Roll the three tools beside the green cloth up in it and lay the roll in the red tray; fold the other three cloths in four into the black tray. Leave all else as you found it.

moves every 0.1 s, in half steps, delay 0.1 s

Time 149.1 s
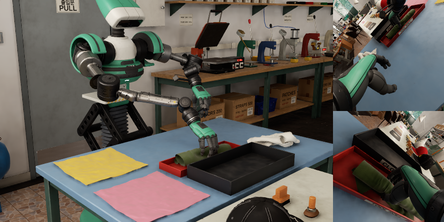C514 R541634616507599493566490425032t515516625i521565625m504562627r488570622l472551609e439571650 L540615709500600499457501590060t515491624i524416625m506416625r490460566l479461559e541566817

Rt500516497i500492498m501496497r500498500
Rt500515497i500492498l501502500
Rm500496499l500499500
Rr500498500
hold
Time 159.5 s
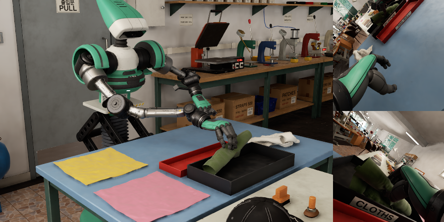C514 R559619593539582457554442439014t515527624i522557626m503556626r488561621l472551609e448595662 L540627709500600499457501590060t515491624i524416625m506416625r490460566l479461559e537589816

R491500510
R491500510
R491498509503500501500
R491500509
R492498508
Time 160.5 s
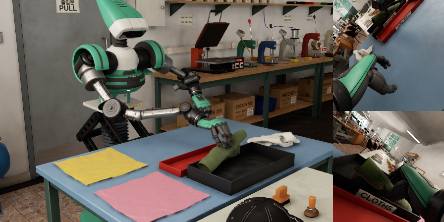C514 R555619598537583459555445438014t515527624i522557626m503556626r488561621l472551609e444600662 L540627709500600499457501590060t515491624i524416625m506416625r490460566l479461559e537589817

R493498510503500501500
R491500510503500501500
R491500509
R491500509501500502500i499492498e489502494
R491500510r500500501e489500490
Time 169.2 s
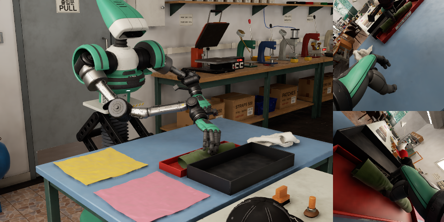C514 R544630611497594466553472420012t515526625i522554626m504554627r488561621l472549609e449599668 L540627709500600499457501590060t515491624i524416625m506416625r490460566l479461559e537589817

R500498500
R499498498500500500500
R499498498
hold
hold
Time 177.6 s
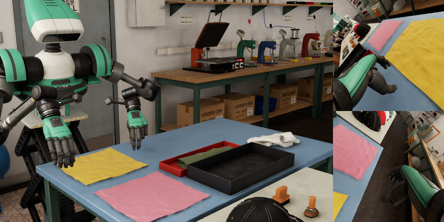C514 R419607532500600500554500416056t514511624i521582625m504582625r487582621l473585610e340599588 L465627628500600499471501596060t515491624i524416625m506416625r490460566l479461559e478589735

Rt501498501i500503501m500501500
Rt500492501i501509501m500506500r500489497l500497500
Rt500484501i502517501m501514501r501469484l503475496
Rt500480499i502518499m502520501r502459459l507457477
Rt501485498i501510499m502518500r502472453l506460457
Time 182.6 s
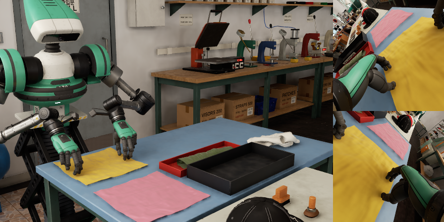C514 R411636584500600500573500431044t515517625i524577625m506576625r490540566l479539560e314616612 L455636621500600500443500582044t515482624i524424625m506424625r490460567l479461560e471603721

R498506501 L500506500
R498508501 L500506500
L500508500
R500508500m501500500
hold
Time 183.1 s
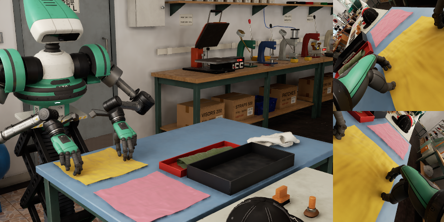C514 R411636584500600500573500431043t515518624i524577625m507576625r490540566l479539560e313616612 L455636621500600500443500582044t515483624i524424625m506424625r490460567l479461560e470604721

hold
Rt500503500i500499500m500499500 Lt500498500i500501500m500501500r500500499
Rt501509499i500496500m499496500r500500499l500500498 L500506500t501491499i499504499m500504499r500500498l500500498
Rt501515497i499493499m499494499r500500497 Lt501485498i499507499m500506499r500500497l501500497
R500506500t501516497i499492499m500493499l501500497 Lt501484497i499507499m500507499r500500497
Rt501512498i499493499m500494499r500500497 Lt501488497i500507499m500506499r500500497l501499497
Rt500503500i500496500r500500497l501501498 L501504502t500495499i500505500r500500497
R498506501t499489503i501502501m500503502r500500502l500500502 Li500504500m500503500r500500497l500500498
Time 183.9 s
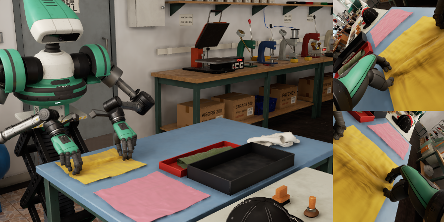C514 R411637584500600500573500431018t516534622i523568624m506568624r490540562l479539557e313616612 L455637621500600500443500582019t516466621i523432624m506432623r490460562l479460556e470604721

R500500500500500500500m500504502r500500502l500500503 L500500500500500500500t500503502i500501501m500501501r500500497l500500498
Ri501504501l500499503 Lt500501501i500502500m500502501l500500498
Rt499493501r500500502 Li500502500r500499497l500499498
Ri500501500m500502500 Lt500498500i500503500m500502500l500499498
Rt500495500 Lt500497500m500502500r500499498l500499498
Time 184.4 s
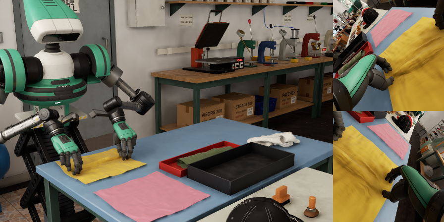C514 R411636584501600500573499431031t515524624i524571626m506570625r490540565l479539559e313616612 L455637621500600500443500582017t516467622i523435624m506435624r490460558l479460553e470604721

Ri500499500 Lt500498500r500499498
Rt500496500m500502501 Lt500501500
Lt499502501r500499500l500500501
Rt500501500m500501500 Lr500500501
R500504500t501508499i499496499m500497499r500500499l500500499 L500504500t499503501i500499501m500499501r500501502l501502503
R500506500t501514497i499493498m500494498r500500497l500500497 Lt499505501i500498501m500498501r500501505l500501504
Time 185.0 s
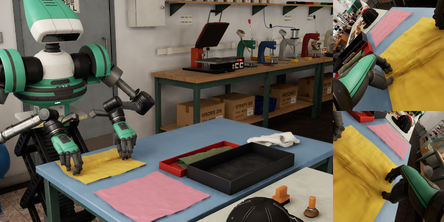C514 R411636584501600500573499431032t515523624i524570625m506571625r490540565l479539559e313616612 L455637621500600500443500582014t515466623i523437625m506436624r490459558l478459553e470604721

Rt501516496i499492498m500493498l501500497 L500506500t500506501l500501503
R500506500m500494499r500500497 Lt500506501i501497500m500498501l500500502
Rt500506499i500496500r500500497l501501497 Lt500506501m500498501r500500502l500500502
R500506500t500501500 Li501497501r500500502
Rt500498502i500499501m500500501r500500497l500500498 Lt500506502i500498501m500497501
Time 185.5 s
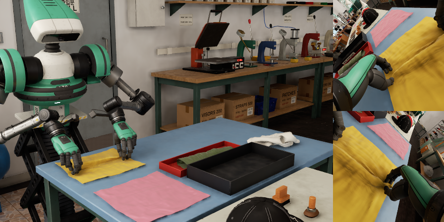C514 R411637584501600500573499431008t516538621i523562624m506562623r491540560l479540555e313616612 L455637621500600499443501582019t515470623i524435625m506436625r490459563l478460557e470604721

Rt499496502r499500497l500500498 Lt500506502i500498501r500500502l501500502
Rt499495502i500501501m500501501r499500498 L501506502i500499500m500498501r500500503l501501502
R498508501r500501500l500501500 Lt500499500i500502500m500501500
Rt499494502i500503501m500503501r500500503l500500502 L500506500t501493498i499505499m500504499r500500499l500500499
Rt499492502i501504501m500504501r500499504l500499505 Lt501487496i499507498m500507498r500500497l501500497
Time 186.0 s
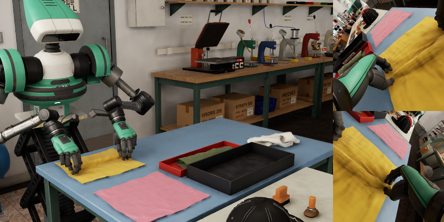C514 R411637584501600500573499431012t516535622i523562624m506563624r490540559l479540554e313616612 L454636621500600500443500582018t515469624i524436625m506436625r490459566l479461559e470604721

R500508500t499494502i501503501m500502502r500500506l500499504 Lt501489497
R500506500t500493502 Lt501491498i499505499m500505499r500500497l501499497
Rt500493502i500502501r500501503l500500502 Lt500495499m500503499r500500497l500500498
Rt500493502i500502501r500500502 L500504500t500497499l500500498
Rl501500502 L501506502t500499500i500502500m500501500r499500497l500500498
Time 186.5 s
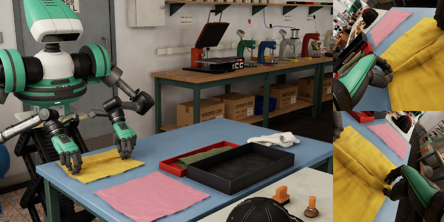C514 R411636584501600500573499431018t515531624i524565626m506564625r490540565l478539559e313616612 L454637621500600499443501582002t516459621i523441624m506441623r491460561l479461555e470604721

Rt500493501m500502501 Lt499502501i500501500l500499498
R498508501t500496501i500499500m500500501 Lt499503502i500500501m500499501
Rt500498500i500498499m500499500 Lt499503501
R498506501t500501500 Lt499505502i501499501r500500502l501501502
Rt500506499i500496499m500497499r500500499l500500499 Lt499506502i501497501m500498501r500500506l501501506
Rt501510497i499495499m500495498r500500497l500500497 Lt499506501l500501505
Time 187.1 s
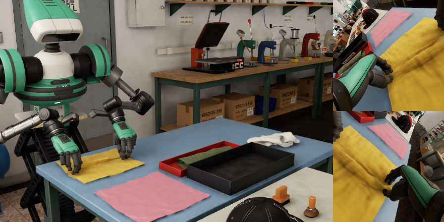C514 R411636584501600500573499431017t515531624i524563625m506563625r490540566l479539560e313616612 L455637621500600499443501582007t516463623i523441625m506440624r490460561l479461555e470604721

R499506498t501512497i499494499m500495498 Lt499506501m500498501r500500504
R501506497t501507498r500500497l501500497 Lt499506501i500497500r500500502l500500502
Rt500501500i500499500m500499500r500500497l501501497 L500506500t500506501i500496500m500498501
R500506500t500497501m500501501r500500497 Lr500500501
Rt499496502i500502501r500500497l500500498 Lt500506501m500497501
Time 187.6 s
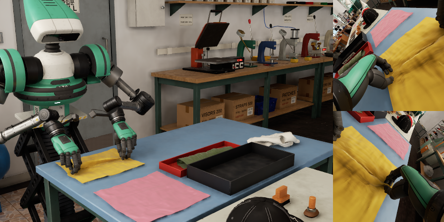C514 R411637584501600500573499431003t516539622i523557624m506558623r491540561l479540555e313616612 L454637621500600499443501582013t515467624i524438625m506440625r490460566l479461559e470604721

Rt499496501r499501498l499501499 Li500497500m500498501
Rt499497501r499502499 Lt500501500i500499500m500499500
Ri501501501m500501501r499501501l500500501 Lt501494499i500503500m500503499r500500499l500500499
R499508498t500497501l501499502 Lt501488497i499506499m500505498r500500497l501500497
Ri501502501r500500502l501499502 L502506499t501486496i499507498m500507498
R500508500t500502500i500500501m500499500r500500502 Lt501489496r500500497l501499497
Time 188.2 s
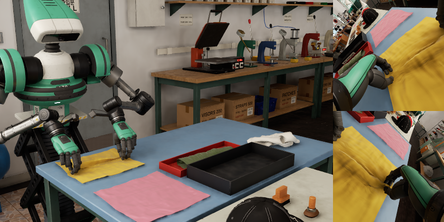C514 R411637584501600500573499431005t516537623i523557624m506558624r490541561l479540555e313616612 L454637621500600499443501582004t516461622i523440624m506442624r490460564l479461558e470604721

R500506500t500506498i500498499m500497499r500501499l500500499 Li500504499r500500497l501499497
Rt500507498i499497499r500500497l500501498 Lm500503499
Rt500504499 L500506500t500494498r500500497l500500498
Rt500502500i500499500m500499500r500501497l501501498 Li499504499l500500498
R498506501t500501500i500500501r500501498l500501498 Lt500493498m499503499r500499497l500500498
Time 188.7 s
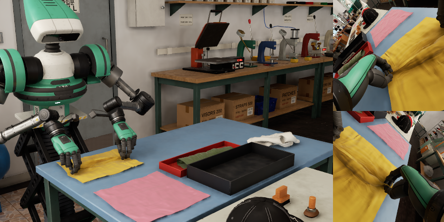C514 R411637584501600500573499431001t516540622i523556624m506557623r490541559l478541554e313616612 L455637621500600499443501582000t516458621i523442624m506444623r490460560l479460554e470604721

Rt500506498i500497499m500497499 Ll500499498
Rt501509497i499495499m500495499r500501498 Lm500504499r500499498
Ri499495498m500495498l500500499 Lm500504499r500499498l500499499
Rt501510496 Ll500499499
Ri499495498m499495498 Lr499499499
Lr499498499
hold
R499508498
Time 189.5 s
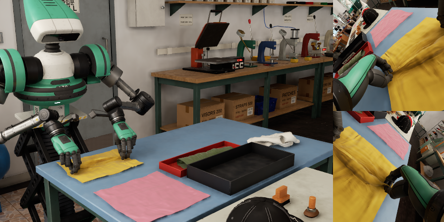C514 R411637584501600500573499431000t516540622i523555624m506555624r490543556l478541551e313616612 L454637621500600499443501582000t516458622i523442624m506445624r490457556l478458551e470604721

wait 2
R500502500 L501502502
R500498500 L500496500
R500488500501500502500 L500488500i500505499
R500478500 L500478500t500493497
R500468500 L502470499t500492497m500504498
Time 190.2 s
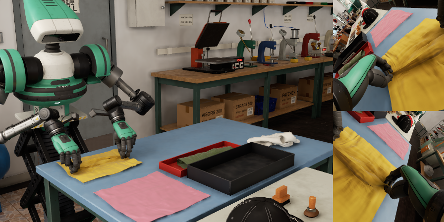C514 R411635584500600500573500431000t516540622i523555624m506555624r490543556l478541551e314616612 L454635621500600500443500582000t516458622i523443624m506445624r490457556l478458551e471603720

R500464500501500502500 L501464497
R502462499 L499462498503500501500
R502462499 L500460500m500505498
R502460499 L500460500
R502460499 L500460500
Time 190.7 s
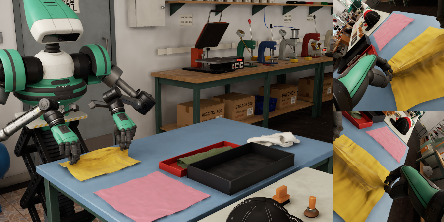C514 R412625584499600501573501431000t516540622i523555624m506555624r490543556l478541551e319616608 L455625620500600501443499582000t516458622i524443624m507445624r490457556l478458551e472602717

R501460497 L501460497
R501460497 L501460497
R503460497 L503460497
R503460497 L504460498
R503460497 L504460498
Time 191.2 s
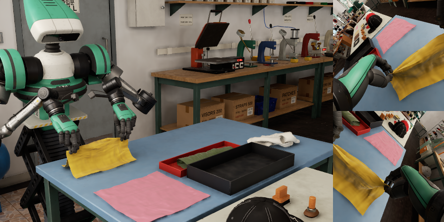C514 R412615583499600501573501431000t516540622i523555624m506555624r490543556l478541551e325614604 L455615620500600501443499582000t516458622i524443624m507445624r490457556l478458551e474600712

R503462497 L501462497
R503462497 L503462497
R503464497 L503464497
R503468497 L503468497
R501474497 L503474497
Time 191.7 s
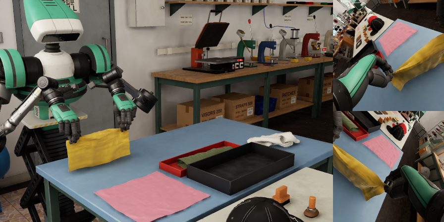C514 R413605583499600501573501431000t516540622i523555624m506555624r490543556l478541551e331612600 L456605619500600501443499582000t516458622i524443624m507445624r490457556l478458551e475598707

R501480497 L503480497
R501486497 L502486499e507490495
L500492500
R500498500
hold
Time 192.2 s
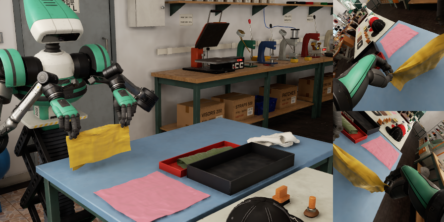C514 R413602582499600501573501431000t516540622i523555624m506555624r490543556l478541551e333611599 L456602618500600501443499582000t516458622i524443624m507445624r490457556l478458551e476596705

hold
hold
hold
R500500500
hold
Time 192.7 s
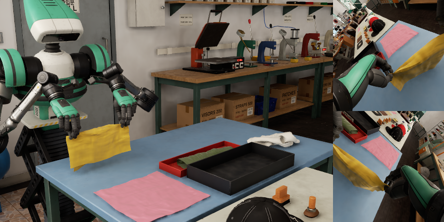C514 R413602582499600501573501431000t516540622i523555624m506555624r490543556l478541551e333611599 L456602618500600501443499582000t516458622i524443624m507445624r490457556l478458551e476596705

hold
hold
hold
hold
R500502500 L500502500
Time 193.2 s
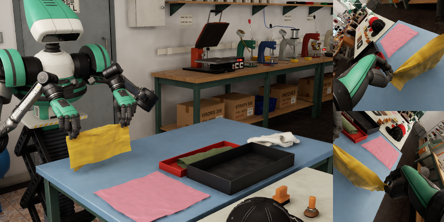C514 R413602582499600501573501431000t516540622i523555624m506555624r490543556l478541551e333611599 L456602618500600501443499582000t516458622i524443624m507445624r490457556l478458551e476596705

R500506500497500499500 L500506500
R500510500 L500508500497502499500
R500510500 L502510499
R502510499 L502510499
R503512497 L503512497
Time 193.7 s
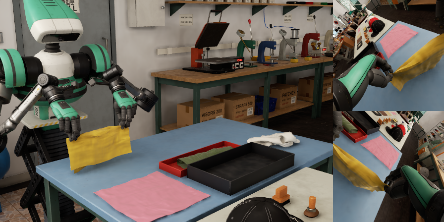C514 R414605582500600500573500431000t516540622i523555624m506555624r490543556l478541551e332611600 L456604618500600500444500583000t516458622i524443624m507445624r490457556l478458551e476597707

R506512493 L504512494
R508512492501500502500 L506512493501500502500
R510510489503500503500 L509510490503500503500
R513510485506500504500 L512510484506500504500
R517508479507500506500 L517510479507500506500
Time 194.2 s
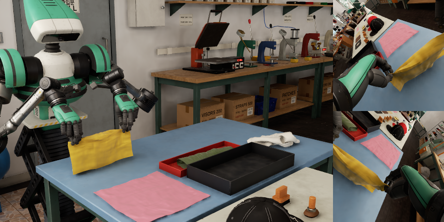C514 R416608579498600502572503431000t516540622i523555624m506555624r490543556l478541551e333611600 L458607616498600502444497583000t516458622i524444624m507445624r490457556l478458551e475597706

R520510476508500508500 L520510476508500508500
R521512478510500507500 L521510478508500508500
R519514479510500507500 L521512478508500508500
R517512479508500508500 L519514479508500508500
R515514480508500508500 L517514479508500508500
